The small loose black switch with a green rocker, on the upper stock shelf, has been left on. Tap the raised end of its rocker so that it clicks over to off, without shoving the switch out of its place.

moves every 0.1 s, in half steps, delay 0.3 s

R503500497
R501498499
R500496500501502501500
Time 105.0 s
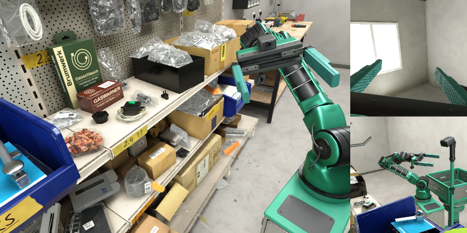C532 R545543333489507401597477488128e610564481

R497494503503502506500
R494492506506504509500
R487490510508506511500
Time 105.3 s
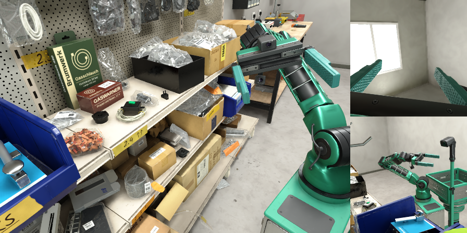C532 R545543333489507401597477488128e610564481

R486486511510508516500e533486496
R483484514512510519500e538478491
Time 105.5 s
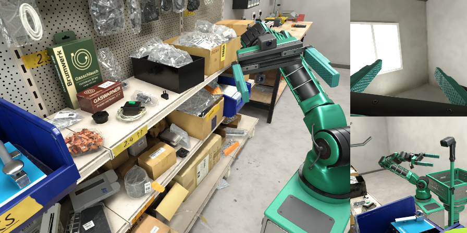C532 R544543333488508401597479487128e611563481

R481482518514510520500e544474488
R477480519517512523500
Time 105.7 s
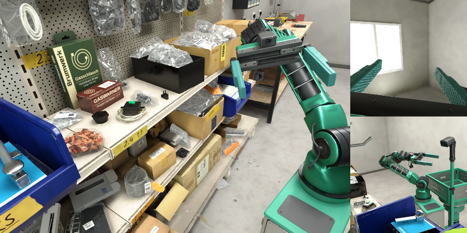C532 R542542335485510402597484484128e615560479

R476480521519512526500
R476476524524512527500e551460470
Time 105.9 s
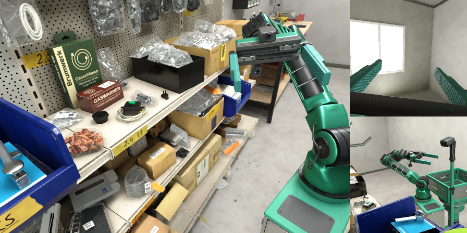C532 R541541336482513402598490481128e618558478

R471478525526514527500e554456461
R473478524528514529500e554452453
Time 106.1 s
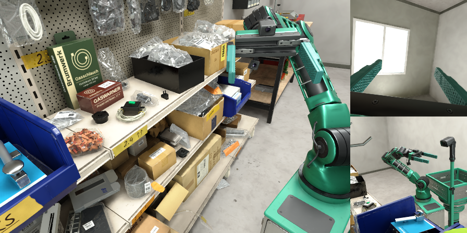C532 R538539339477517404597499476128e623553476

R469478525531514529500e550450446
R466478528534512529500e545450437
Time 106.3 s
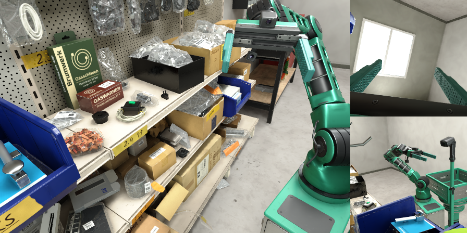C532 R535536342470523408595513472128e633545469

R466478528538512527500e541446430
R463482528539510526500e532448424
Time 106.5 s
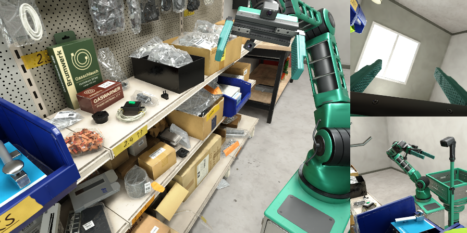C532 R532535344464528411592523470128e636542466

R461484526543510525500e525448414
R457488528544510522500e515448410
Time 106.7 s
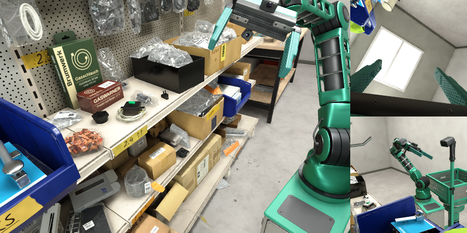C532 R528532348455536418587539470128e645533455

R456492529545508520500e506450405
R454498530545506515500e494456405
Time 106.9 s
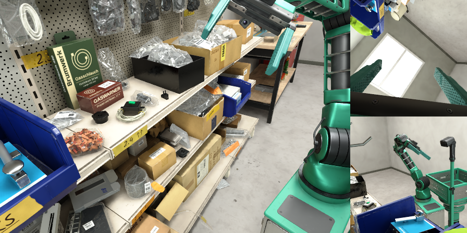C532 R525531350450541423583548472128e647530450

R450500532546504513500e483458402
R450506532547504511500e470462403
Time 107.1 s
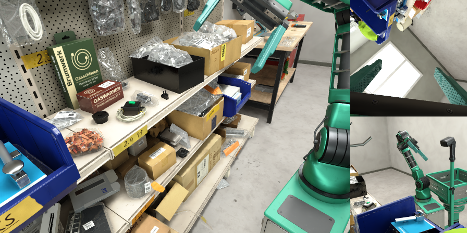C532 R520529354444548432578559478128e650525440

R447512535545502506500e460466405
R447516537544500502500
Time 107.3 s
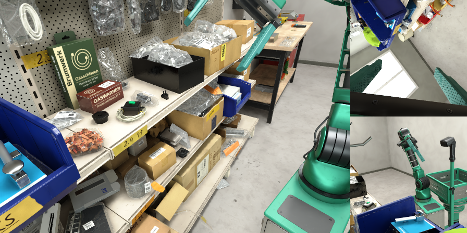C532 R515529357440555442574566487128e651520429

R447522540544500499500
R448526542542500498500
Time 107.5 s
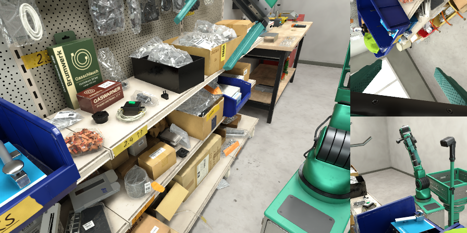C532 R510530361437562452571570498128e650516419

R448530545538498493500
R451534547535496491500
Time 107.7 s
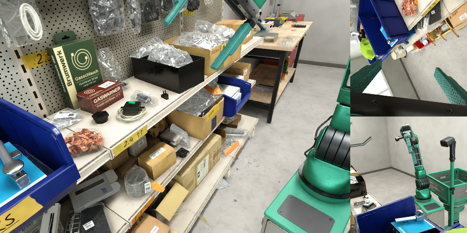C532 R504532365437568462571570509128e646513409

R454536547533496491500
R458536549530496491500
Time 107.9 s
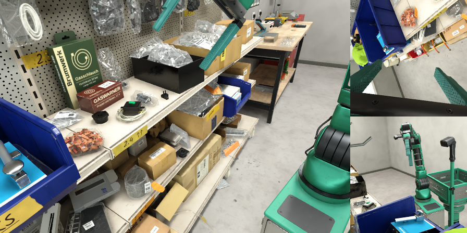C532 R498534369438574473571567520128e641511401

R461538549528496489500
R465540548527496488500
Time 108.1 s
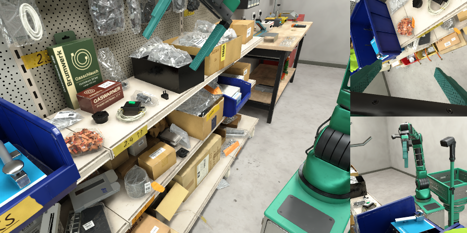C532 R492538375441579481573562530128e634510395

R472538546523496489500e423508469
R475536543520496489500e425510481
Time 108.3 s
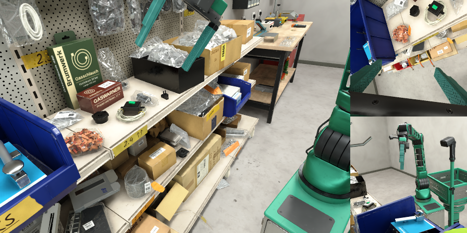C532 R486542382445583491575554539128e624510388

R477536548517496489500
R478534541514496489500
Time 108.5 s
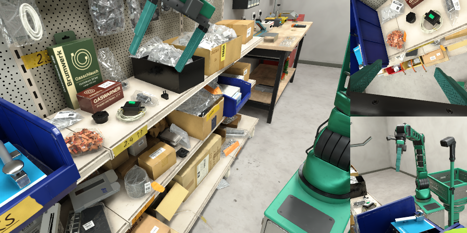C532 R482546387449586497577546544128e618510385

R487524532511498492500
R490522527510498493500
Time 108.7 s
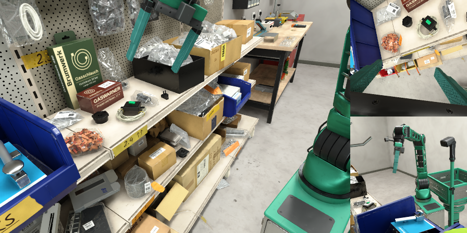C532 R479550392453588502578540549128e613511383

R493518521507498493500
R497510514504498496500
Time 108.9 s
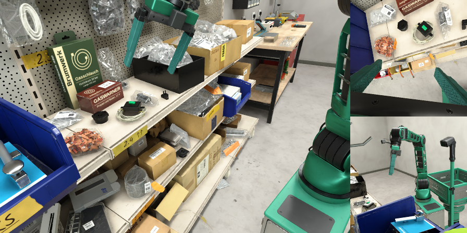C532 R477553397457590505578535552128e608512382

R500508506
R503502500503500500500
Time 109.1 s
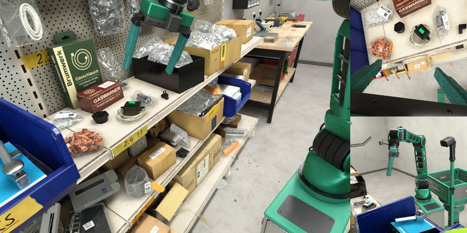C532 R476555399459591507579532553128e607512382

hold
hold
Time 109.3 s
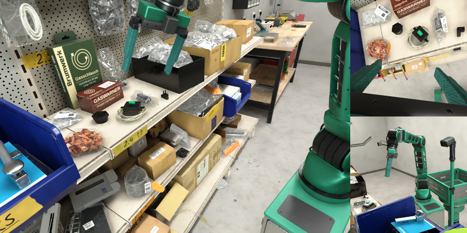C532 R475556401460591508579529554128e604513382

R506500494
R504500496500500500460
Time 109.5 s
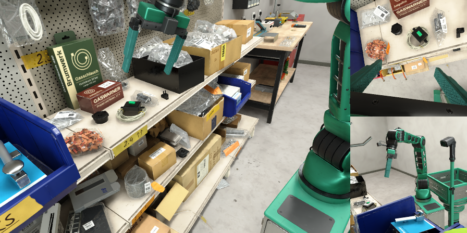C532 R474556402461591508579529554128e604513381

R494508508500500500460
R477518525501500501460
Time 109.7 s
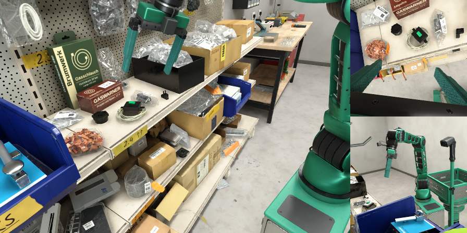C532 R474556402461591509579529554128e604513381

R455532546501500501460
R441544563501502501460
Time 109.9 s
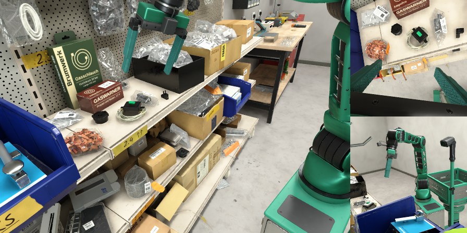C532 R474556402461592509579529554128e604513381

R435558574500502500460
R437558570501500501460
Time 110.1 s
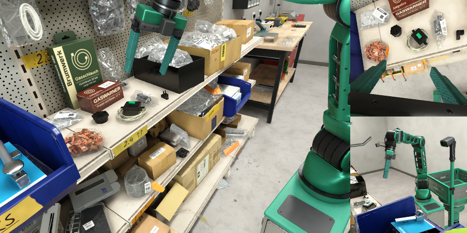C532 R472558405461591509579529554091e601514382

R445554561501500501460
R463540539501500501476
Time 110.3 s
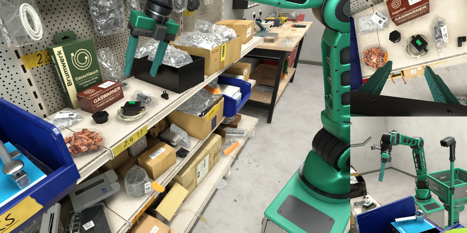C532 R465563412461591509579529554064e594516384

R481522521
hold
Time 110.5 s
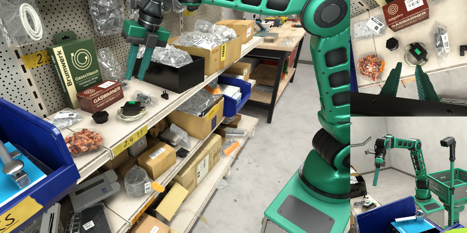C532 R457571421461591510579528554009e584520389

hold
hold
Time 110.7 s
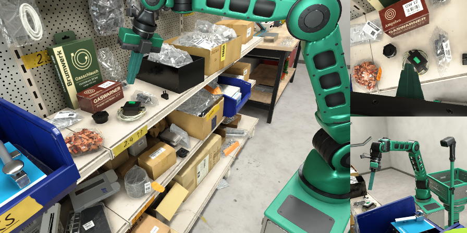C532 R454574424461591510579528554000e582521390

hold
hold
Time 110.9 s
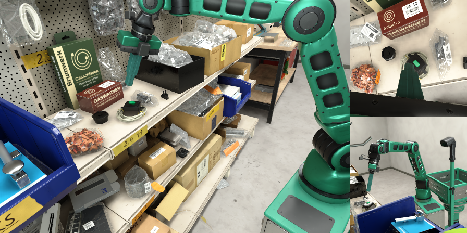C532 R453575426460591510579529554000e581521391

hold
R504498493
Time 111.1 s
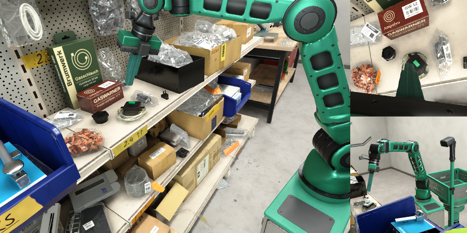C532 R453575426460591510579529554000e581521391

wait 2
R501498496
hold
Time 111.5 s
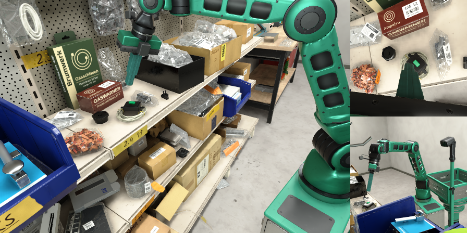C532 R453575425460591510579529554000e581521391

R501500496
R491516506
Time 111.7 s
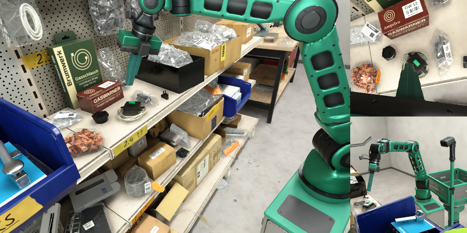C532 R453575425460591510579529554000e581521391

R479534518
R476554521
R484564515
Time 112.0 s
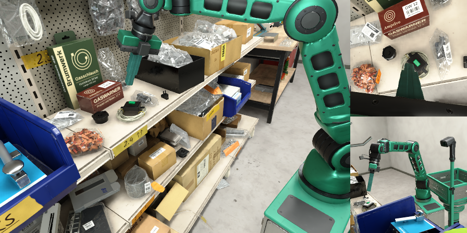C532 R453575425460591510579529554000e581522391

R490562507
R497550503
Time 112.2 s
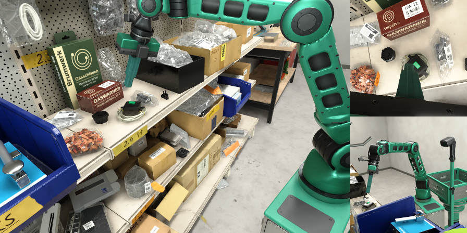C532 R451578427460591510579529554000e579523391

R500534500
R500524497
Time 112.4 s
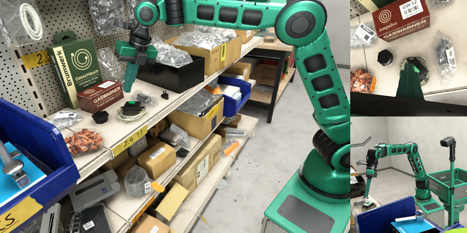C532 R449585429460591510579529554000e577524392

R499516496
R499510496
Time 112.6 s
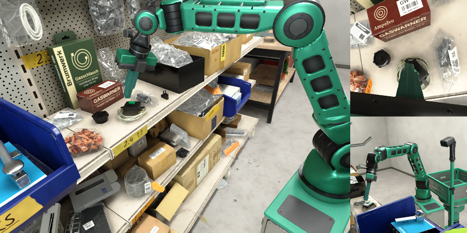C532 R448591430460591510579529554000e576524391

R500500497
R503488497500500500540
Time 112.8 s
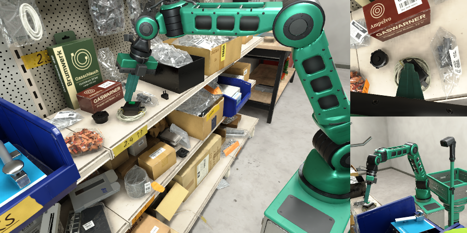C532 R448593430460591510579529554000e576524391

R503458497500500500540
R504426496500500500540
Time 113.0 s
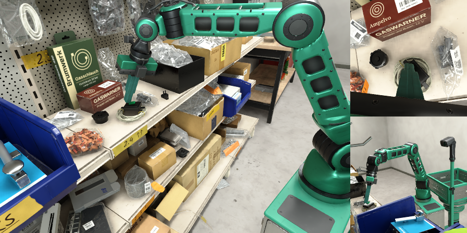C532 R447594430460591510579529554000e575524391

R510406496500500500540
R518398493500500500540
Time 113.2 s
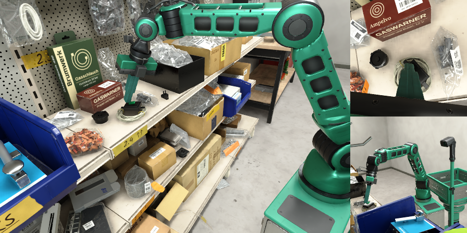C532 R447594430460591510579529554000e575524391

R521410493500500500540
R516432493500500500540
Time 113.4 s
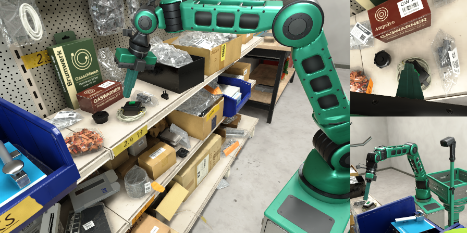C532 R448584430460591510579529554019e576524393

R510460496500500500540
R506486494500500500540
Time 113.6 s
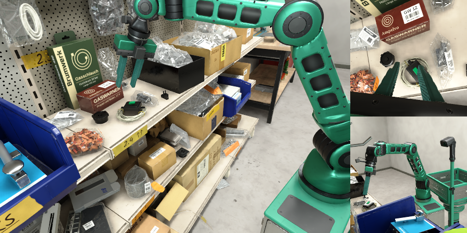C532 R449576430460591510579529554043e577524394

R503498494500500500515
R501500496
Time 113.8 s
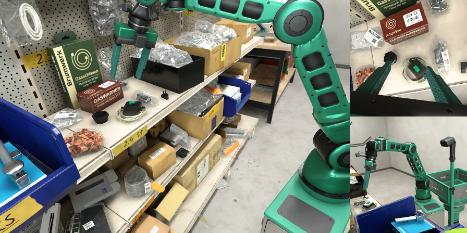C532 R451568429460591510579529554083e577524396

hold
hold
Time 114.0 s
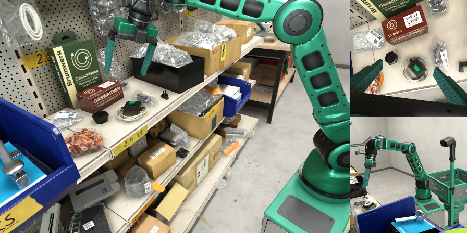C532 R451567429460591510579529554123e577524396

hold
hold
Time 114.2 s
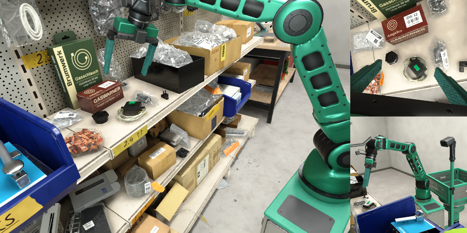C532 R451567429460591509579529554128e577524396

hold
hold
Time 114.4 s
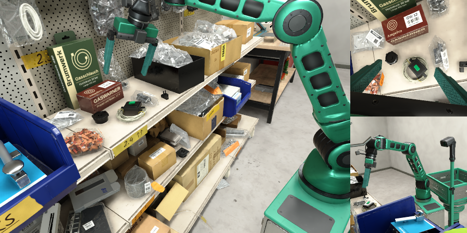C532 R451567429460591509579529554128e577524396

hold
hold
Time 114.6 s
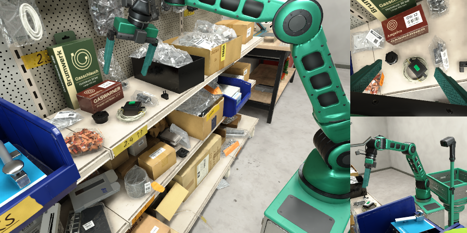C532 R451567429460591509579529554128e577524396

hold
hold
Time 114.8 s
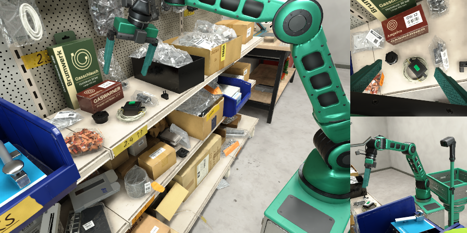C532 R451567429460591509579529554128e577524396

hold
hold
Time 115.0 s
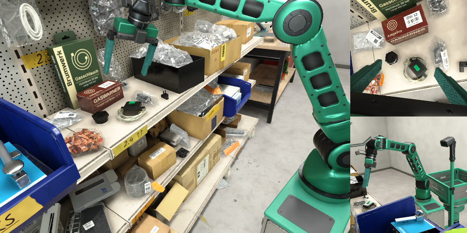C532 R451567429460591509579529554128e577524396

done
